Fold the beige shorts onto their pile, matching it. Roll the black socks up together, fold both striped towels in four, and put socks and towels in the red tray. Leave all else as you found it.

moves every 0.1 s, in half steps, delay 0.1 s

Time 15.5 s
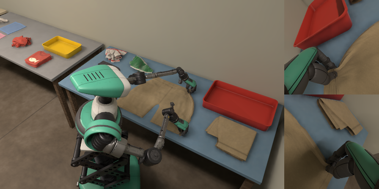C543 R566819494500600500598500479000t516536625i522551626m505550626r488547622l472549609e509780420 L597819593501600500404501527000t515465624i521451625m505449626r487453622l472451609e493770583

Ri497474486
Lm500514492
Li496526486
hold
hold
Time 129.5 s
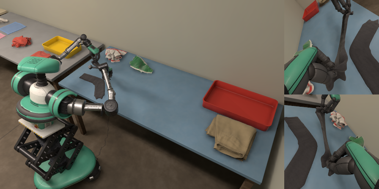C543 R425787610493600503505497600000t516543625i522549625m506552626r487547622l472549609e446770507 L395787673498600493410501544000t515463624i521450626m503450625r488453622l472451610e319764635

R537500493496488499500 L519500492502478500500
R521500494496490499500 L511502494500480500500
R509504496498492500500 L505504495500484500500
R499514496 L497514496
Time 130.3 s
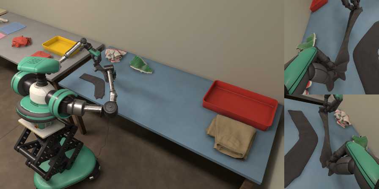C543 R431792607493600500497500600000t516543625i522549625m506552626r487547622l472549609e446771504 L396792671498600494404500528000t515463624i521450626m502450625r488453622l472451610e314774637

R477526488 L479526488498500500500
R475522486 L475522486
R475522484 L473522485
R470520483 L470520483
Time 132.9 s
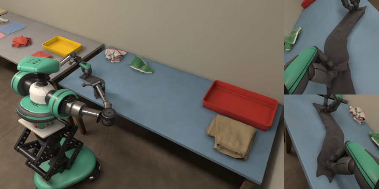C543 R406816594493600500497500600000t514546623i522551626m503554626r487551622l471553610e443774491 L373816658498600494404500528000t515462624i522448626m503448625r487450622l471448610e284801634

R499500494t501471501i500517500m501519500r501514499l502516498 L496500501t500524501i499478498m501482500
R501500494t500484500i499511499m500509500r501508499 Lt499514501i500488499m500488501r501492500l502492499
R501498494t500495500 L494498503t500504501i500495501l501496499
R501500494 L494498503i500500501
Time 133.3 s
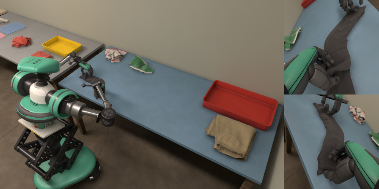C543 R406816593493600500497500600039t515519624i521571626m504575625r487573622l472576609e443774490 L372817658498600494404500528040t515481624i521425625m504427625r487426622l472425610e283801634

R499500494t500501500 L494498503t500499500i500501500
R499500492i500501500 L494500503
R499498492 L493500503
R501498494 L493500503
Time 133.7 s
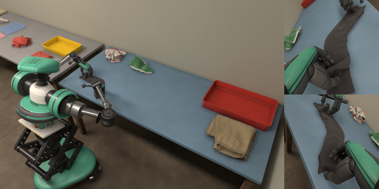C543 R406817592493600500497500600040t515519625i521574625m504575626r488575622l472577609e443773489 L371816659498600494404500528041t515481624i521426625m504425625r488425622l473423609e283801634

R501500494 L493498503
R501500494 L491498504
R500500492 L489498506
R499498492 L489500506
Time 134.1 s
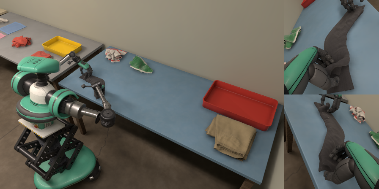C543 R407817591493600500497500600040t515519624i521574625m504575626r488575622l472577609e442772487 L369816659498600494404500528041t515481624i521426625m504425625r488425622l473423609e282801634

R499498492 L487500507
R500498492 L483500507
R502498489 L478498512
R500498490 L474500515m500501500
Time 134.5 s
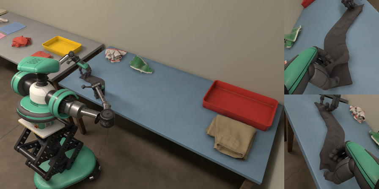C543 R407816589493600500497500600040t515519624i521574625m504575626r488575622l472577609e442771485 L367816661498600494404500528041t515481624i521426625m504425625r488425622l473423609e280801634

R500500490 L468500516
R500500490 L466500517
R500498490 L465498519
R500496490 L467498518
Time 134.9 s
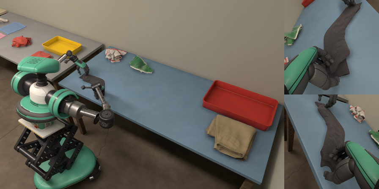C543 R407817587493600500497500600040t515519624i521574625m504575626r488575622l472577609e441770483 L361816664498600494404500528040t515481624i521425625m504426625r488425622l473423609e276801634

L469498518
R499496496 L470500516
R500486498 L474488513
R500468498 L476466513
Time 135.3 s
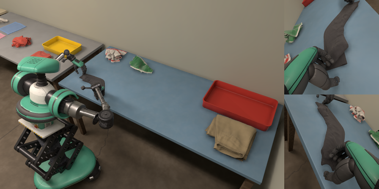C543 R407816586493600500497500600040t515519624i521574625m504575626r488575622l472577609e441768481 L355816668498600494404500528040t515481624i521425625m504426625r488425622l473423609e272800634

R502450500 L481446510
R502440500500502498500 L489440506
R508436499500508498500 L497438505
R520434496499512496500 L501440508
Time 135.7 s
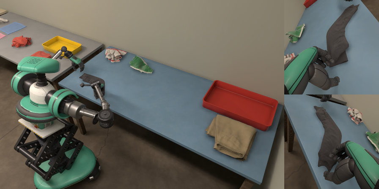C543 R407807585494600500497500600040t515519624i521574625m504575626r488575622l472577609e441767482 L351808669498600494404500528040t515481624i521425625m504426625r488425622l473423609e271797636

R535432493499516494500 L504440509
R551428490499516494500 L508440511
R563424486499516494500 L511440514
R574420484499516494500 L511438516
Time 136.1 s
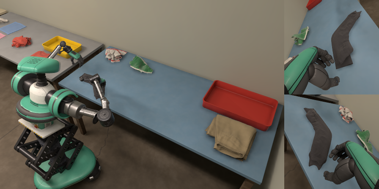C543 R413794584497600500507500600040t515519624i521574625m504575626r488575622l472577609e441764481 L351796671498600494404500528040t515481624i521425625m504426625r488425622l473423609e275791639

R563434486499512496500 L511450514
R535464491500506498500 L505474507
hold
hold
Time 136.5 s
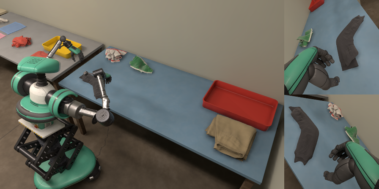C543 R425781581499600500515500599040t515519624i521574625m504575626r488575622l472577609e440762480 L353786674498600494404500528040t515481624i521425625m504426625r488425622l473423609e281785642

hold
R498500500 L500498500 B500500499
B500500492
B501500477
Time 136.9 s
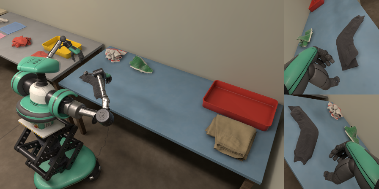C543 R425781581500600500515500599040t515519624i521574625m504575626r488575622l472577609e440762480 L353786674498600494404500528040t515481624i521425625m504426625r488425622l473423609e281785642

B501500460
B501499445
B501499434
B502499426
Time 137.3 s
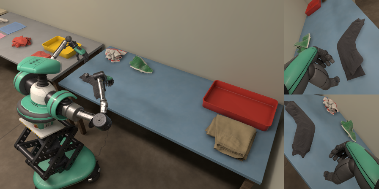C543 R430782571500600500525500597040t515519624i521574625m504575626r488575622l472577609e436762468 L368787670498600494407500537040t515481624i521425625m504426625r488425622l473423609e293785645

B502500424
B502500426
B501500433
B501499443
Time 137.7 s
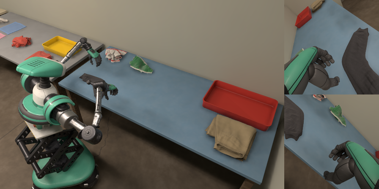C543 R439782546500600500544500590040t515519624i521574625m504575626r488575622l472577609e423762445 L398786656496600494417500555040t515481624i521425625m504426625r488425622l473423609e319785647

B501499457
B501500474
hold
hold
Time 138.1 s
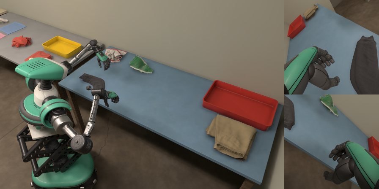C543 R441782530500600500555500583040t515519624i521574625m504575626r488575622l472577609e412762432 L415786644495600495425500566040t515481624i521425625m504426625r488425622l473423609e335785645

hold
hold
hold
Le495494505
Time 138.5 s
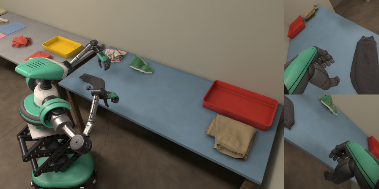C543 R441782530500600500555500583040t515519624i521574625m504575626r488575622l472577609e412762432 L415786644496600495425500566040t515481624i521425625m504426625r488425622l473423609e335785646

Le481478516
Le470462524
Le466456525
L498500500e467454520
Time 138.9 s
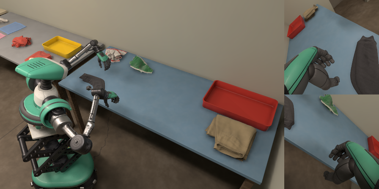C543 R441782530500600500555500583040t515519624i521574625m504575626r488575622l472577609e412762432 L415786644495600495425500566040t515481624i521425625m504426625r488425622l473423609e332781648

Le471454518
Le472452515
Le476454513
L498500502e478454510
